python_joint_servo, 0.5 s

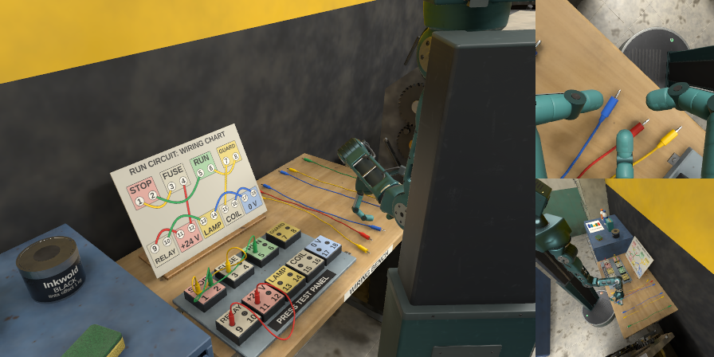R joints -23 -1 104 -40 -91 -142, 359 13 54, -21 -30 -93, -88 47 5, 47, tips 0 -32 139, 28 16 138, -28 16 138. Torso joints 775. Base. Camera -655 310 757, 87 3 -48, 1 -100 -4
arm.servo_j([-0.409, -0.023, 1.822, -0.702, -1.582, -2.475])
arm.gripper.move(0.047)
arm.move_thumb(0.000, -0.032, 0.139)
arm.move_index(0.028, 0.016, 0.138)
arm.move_middle(-0.028, 0.016, 0.138)
torso.move(0.775)
base.move(0.000, 0.000, 0.000)

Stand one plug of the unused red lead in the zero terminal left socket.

arm.servo_j([-0.556, 0.131, 1.680, -0.621, -1.815, -2.500])
arm.gripper.move(0.027)
arm.move_thumb(0.000, -0.023, 0.136)
arm.move_index(0.018, 0.011, 0.137)
arm.move_middle(-0.018, 0.011, 0.137)
